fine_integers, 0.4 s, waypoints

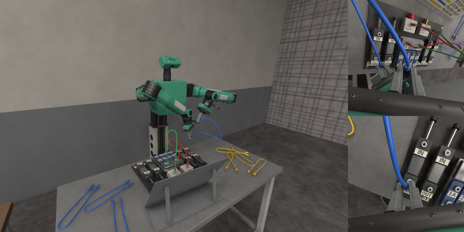R 424 -7 171, 9 17 -98, 49 -86 -11, 13. L 508 -2 331, -1 -49 -87, 8 -87 49, 13. Base. Camera 1347 -788 706, -79 53 -29, 56 83 1
42391,-710,17110,-28955,-7565,-1909,1258,50779,-200,33141,26294,964,-434,1267,0,0,0

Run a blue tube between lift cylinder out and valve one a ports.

41298,-9299,18017,-26744,-11804,-1837,0,47950,-3322,28168,26021,-4329,2555,0,-7,20,4
